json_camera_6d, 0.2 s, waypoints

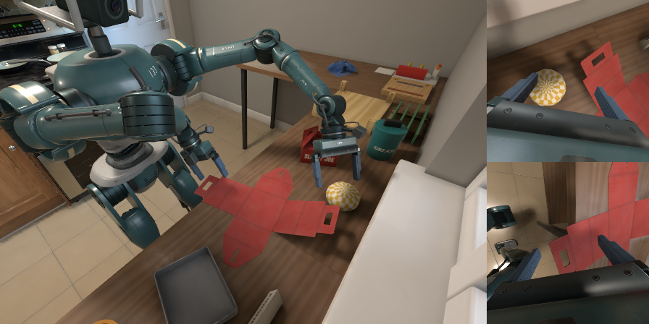R -108 45 796, 45 80 40, 77 -13 -62, 110. L 271 51 659, 14 98 13, -97 16 -17, 110. Base. Camera 583, -2 -76 -65
{"right": {"position": [-0.108, 0.045, 0.796], "rotation": [0.448, -0.589, 0.673, 0.771, -0.126, -0.624], "gripper": 0.110}, "left": {"position": [0.271, 0.051, 0.659], "rotation": [0.185, 0.099, -0.978, -0.973, 0.160, -0.168], "gripper": 0.110}, "base": [0.000, 0.000, 0.000]}

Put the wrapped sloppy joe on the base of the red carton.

{"right": {"position": [-0.108, 0.045, 0.796], "rotation": [0.448, -0.589, 0.673, 0.772, -0.125, -0.624], "gripper": 0.110}, "left": {"position": [0.288, 0.045, 0.665], "rotation": [0.315, 0.069, -0.947, -0.921, 0.263, -0.288], "gripper": 0.110}, "base": [0.000, 0.000, 0.000]}
